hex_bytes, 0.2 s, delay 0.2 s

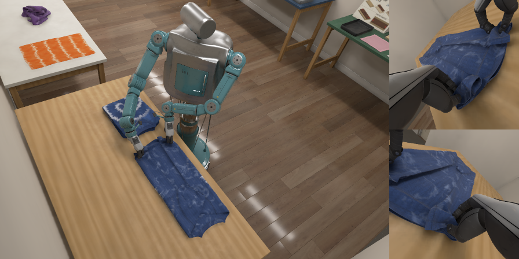R -169 1488 1086, 0 100 0, 56 0 -83, 5, tips 17 41 121, 20 61 123, 4 62 123. L 2 1488 1210, 0 100 0, -29 0 96, 2, tips 16 -42 120, 20 -59 123, 4 -60 123. Base. Camera 1504, 9 75 66, 99 -12 0

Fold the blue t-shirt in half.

80481A807800800800FFF8008008008007E57FC80B7F17F58017ED7FC800800800FFF8027EF7F88058187F97F5813802800800800
